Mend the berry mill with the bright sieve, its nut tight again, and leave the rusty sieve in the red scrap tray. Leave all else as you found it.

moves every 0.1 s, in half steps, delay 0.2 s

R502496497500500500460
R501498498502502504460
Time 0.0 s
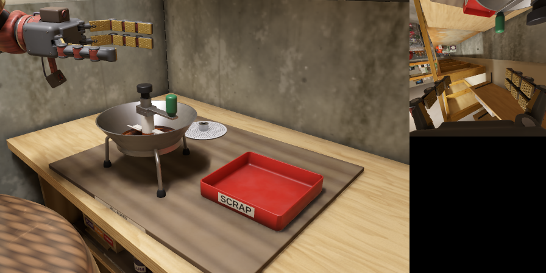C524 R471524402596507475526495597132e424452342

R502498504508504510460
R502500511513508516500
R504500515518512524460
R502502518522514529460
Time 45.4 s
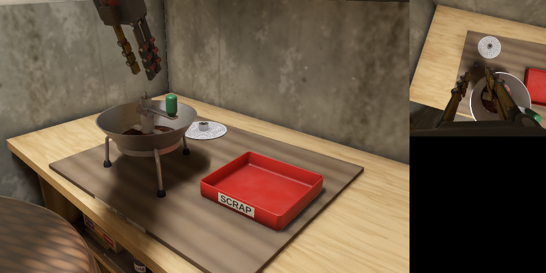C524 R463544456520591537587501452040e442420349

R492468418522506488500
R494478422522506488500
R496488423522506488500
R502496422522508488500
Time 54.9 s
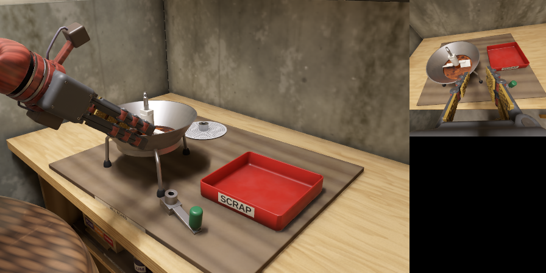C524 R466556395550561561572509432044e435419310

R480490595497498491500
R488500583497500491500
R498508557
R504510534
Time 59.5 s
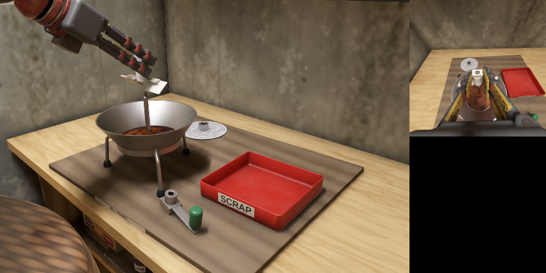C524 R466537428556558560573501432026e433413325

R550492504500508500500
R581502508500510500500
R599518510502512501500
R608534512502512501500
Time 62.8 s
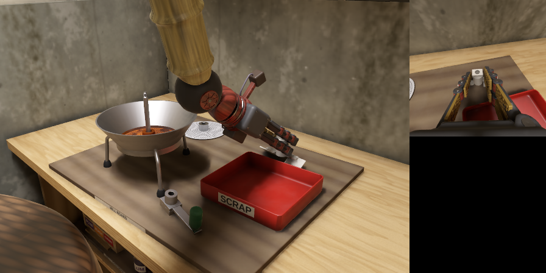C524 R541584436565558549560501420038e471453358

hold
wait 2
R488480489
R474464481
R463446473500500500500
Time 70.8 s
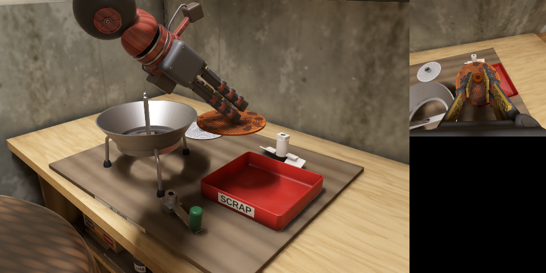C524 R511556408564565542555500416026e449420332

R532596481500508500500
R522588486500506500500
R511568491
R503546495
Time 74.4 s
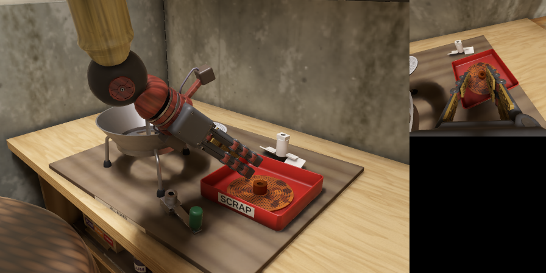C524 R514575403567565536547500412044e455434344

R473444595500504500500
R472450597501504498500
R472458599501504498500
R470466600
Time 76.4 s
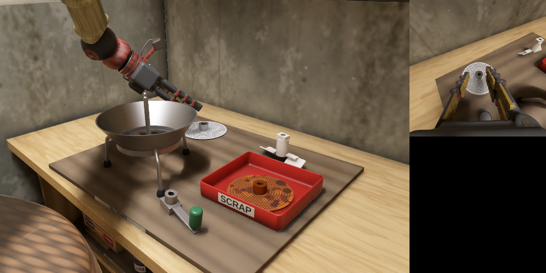C524 R488578483573565523530500405044e437459391

hold
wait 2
R502494497
hold
R502494497
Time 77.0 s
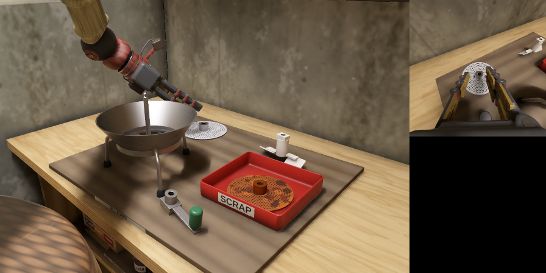C524 R487578483573565524531500405044e437459391

R502496497
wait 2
R511512498
R521530497501500498500
R532544499
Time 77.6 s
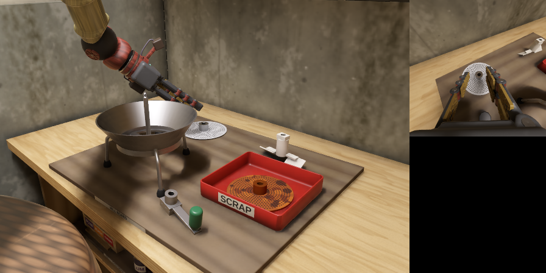C524 R488578483573565524531500405044e437459391

R533544505
R527534506
R519524503
R510508499
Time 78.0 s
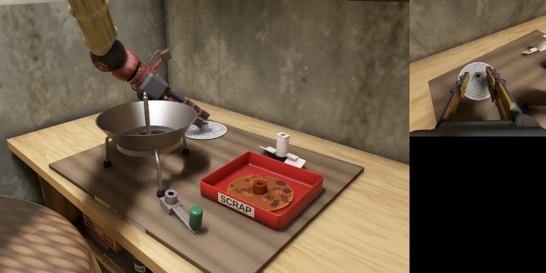C524 R492584483573564524531500405044e440466394

R504500498
hold
R501496498500500500470
hold
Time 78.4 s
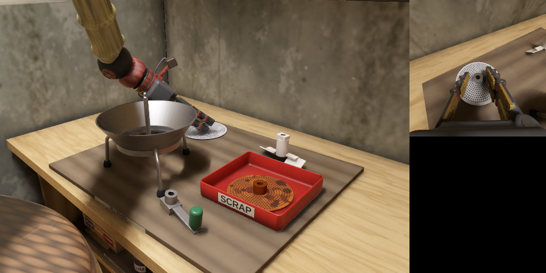C524 R496589484573564524531500405044e441469395

hold
hold
hold
hold
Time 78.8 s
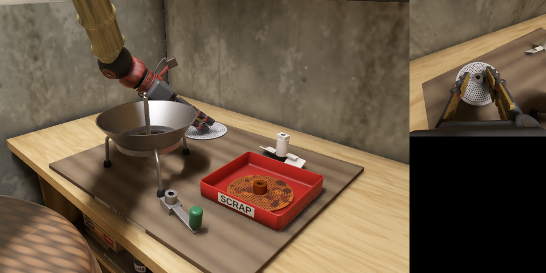C524 R496589484573564523530500405044e441469395

hold
hold
hold
R499496497
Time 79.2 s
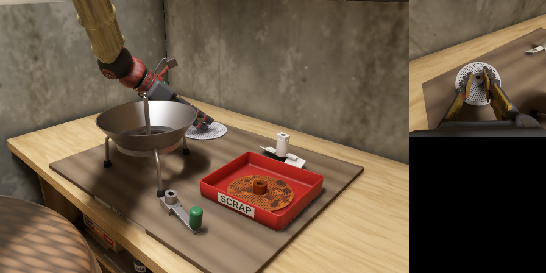C524 R496589484573564523531500405027e441469395

hold
hold
hold
R501476496
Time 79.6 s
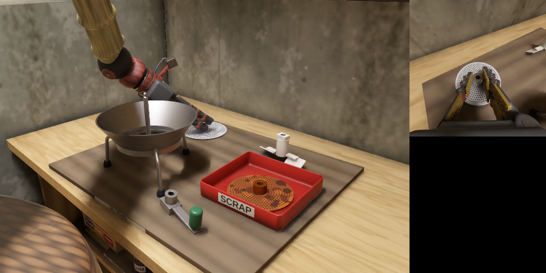C524 R495589484573564523531500405026e441469395

R499454494
R495420489502496501500
R488404478500494500500
R482394469500492500500
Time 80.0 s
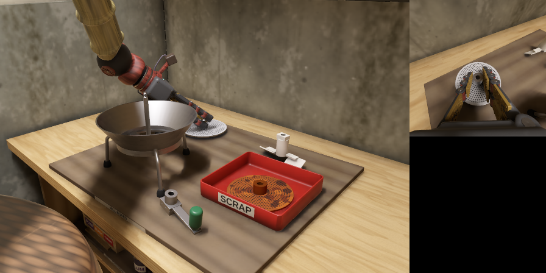C524 R495586484573564524531500405026e441466394

R477398458500492500500
R474402452500492500500
R472406445498492499500
R469412438497490501500
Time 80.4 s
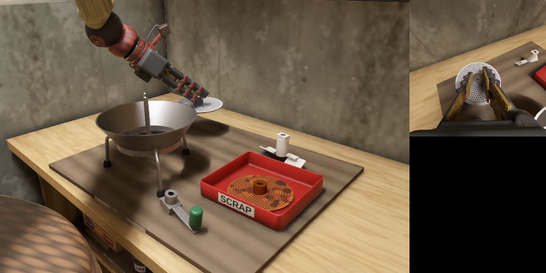C524 R492567479571564529536501407026e439448384

R466420432497490501500
R464428423500490500500
R462436417500490500500
R460448409498490499500
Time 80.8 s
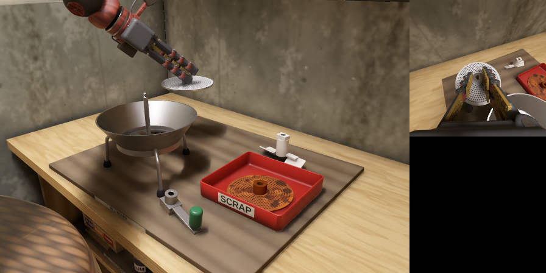C524 R485549467569564534543501410026e437431369

R458458405498490499500
R457474402498490499500
R457486402497488501500
R461500407497488501500
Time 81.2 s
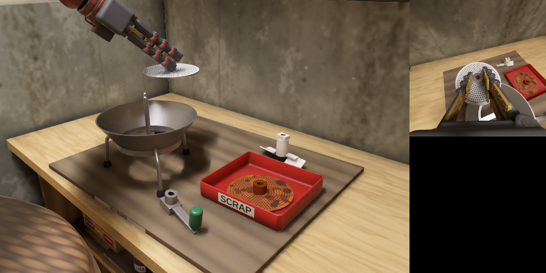C524 R477539450567563539550501414026e434418351

R467512420500490500500
R477522444
R488524468499498502500
R494516487
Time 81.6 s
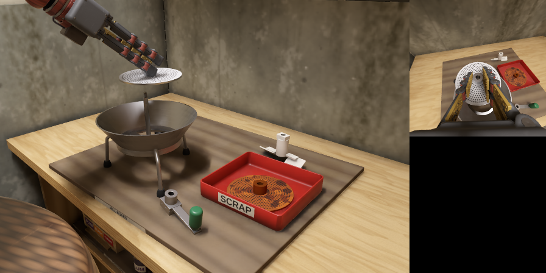C524 R469538434563564544557500418026e432413337

hold
R501498496500500500500
hold
hold
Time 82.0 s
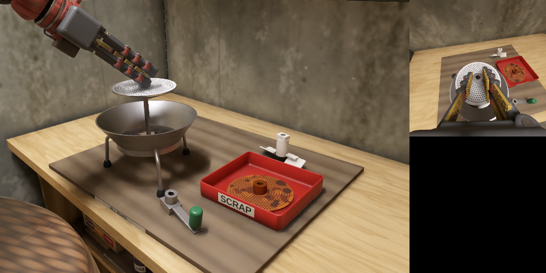C524 R467542429562564545558500419026e431413336

hold
R502504497
R502512497
R501518496
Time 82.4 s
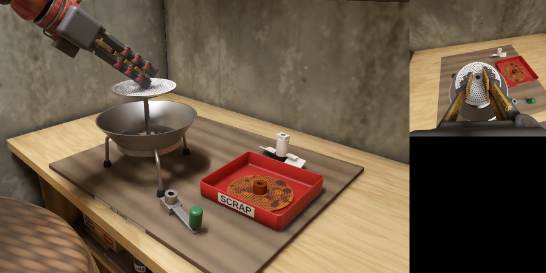C524 R467542428562564545558500419026e431413336

R499518497
R499516497
R502514497
R502508497
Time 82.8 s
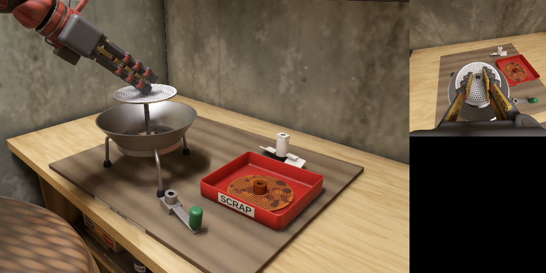C524 R467546428563564545558500419026e431415338

hold
hold
hold
R499512497
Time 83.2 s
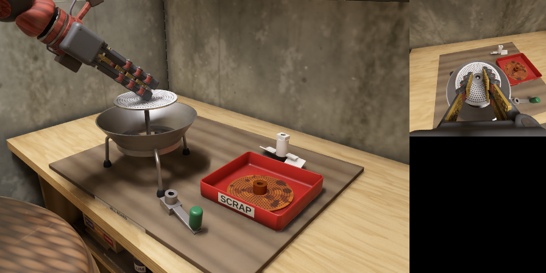C524 R467548428562564545558500419026e431417340

R501530498
R501550498
R501558498
R501560496500500500500
R501558496
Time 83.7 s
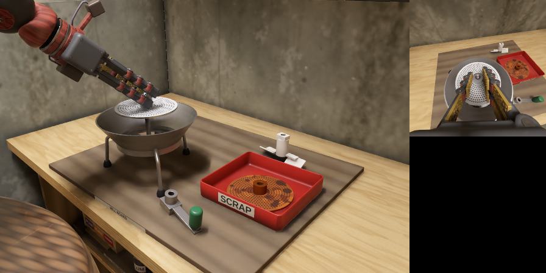C524 R467554428563564545558500419026e430420344

R501548496
R501538496
R501526498
R501518496
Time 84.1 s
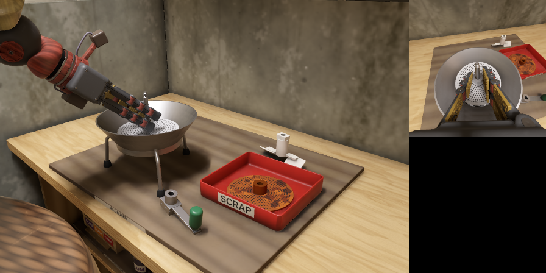C524 R467567428563564544558500418026e429429352

R502506497
hold
hold
hold
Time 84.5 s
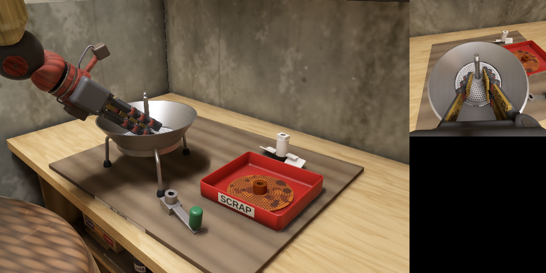C524 R467571428563564545558500419026e429432354

R501498498500500500518
hold
hold
hold
hold
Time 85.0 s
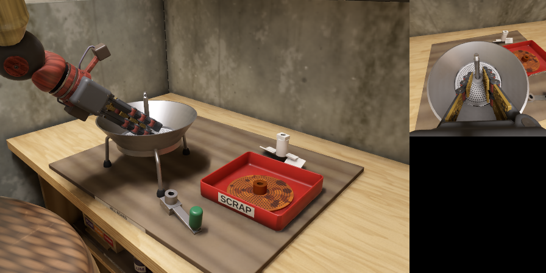C524 R467571429563564545558500419026e429432355

hold
hold
hold
hold
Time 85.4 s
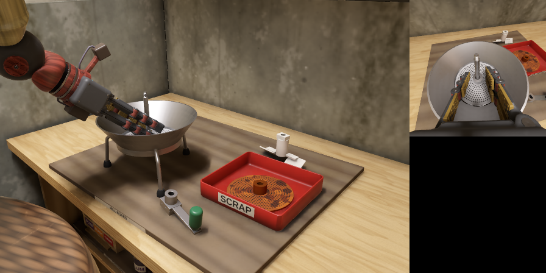C524 R467571429563564545558500419044e429432354

hold
R491480489
R479462481
R469442475
R469432467500498500500
R483418460501496498500
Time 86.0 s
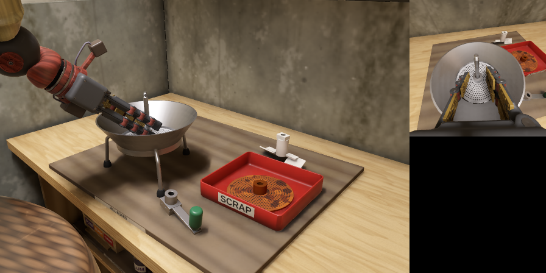C524 R465568427563564545558500419044e428429352

R507410454501494498500
R547420452502498497500
R579440457502504497500
R604474470502508497500
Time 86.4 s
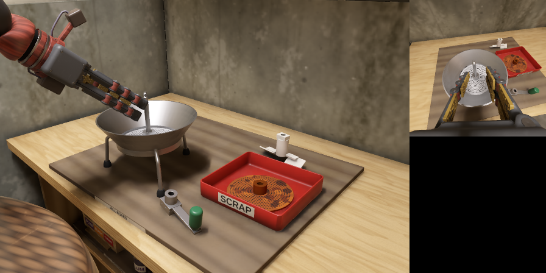C524 R461553420562563547561500420044e428418337

R613498486502510497500
R613522496502508497500
R611532507503506495500
R608540514
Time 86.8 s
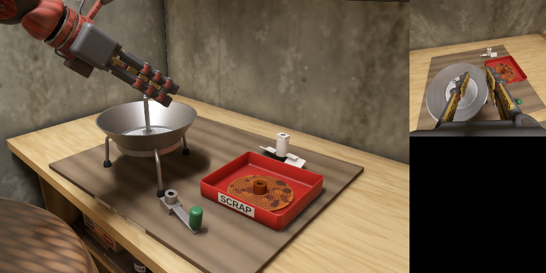C524 R479546414564561546558500418044e436414329

R604544521503500495500
R602546527
R600546530503498495500
R599546535503496495500
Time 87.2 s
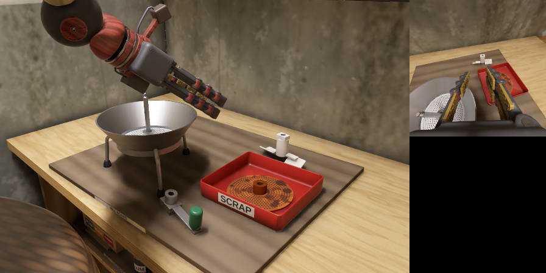C524 R501554417567559545556500417044e445422336

R597550535502494497500
R588552534502494497500
R574552533502494497500
R551542524504494498500
